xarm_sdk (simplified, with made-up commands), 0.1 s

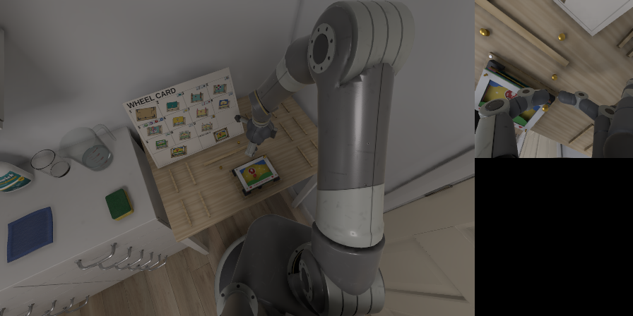R 474 267 63, 0 0 -100, 98 -18 0, 14, tips 0 -20 157, 30 125 157, 0 18 160, -30 116 164. Base. Head 20 62. Camera 1 180 860, 44 16 -88, 35 -94 0
arm.set_servo_cartesian([474.5, 267.0, 63.1, -180.0, 0.0, 79.4])
arm.set_gripper_position(79)
arm.move_thumb(0.0, -19.8, 157.1)
arm.move_index(30.3, 124.8, 157.0)
arm.move_middle(0.0, 17.5, 159.5)
arm.move_ring(-30.3, 116.2, 164.3)
base.move(0.0, 0.0, 0.0)
head.move(20.3, 62.2)

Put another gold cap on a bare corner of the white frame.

arm.set_servo_cartesian([478.1, 274.9, 39.9, -180.0, -0.1, 77.4])
arm.set_gripper_position(84)
arm.move_thumb(0.0, -20.5, 157.0)
arm.move_index(30.3, 124.0, 157.9)
arm.move_middle(0.0, 18.2, 159.2)
arm.move_ring(-30.3, 120.9, 160.7)
base.move(-0.2, 0.0, 0.0)
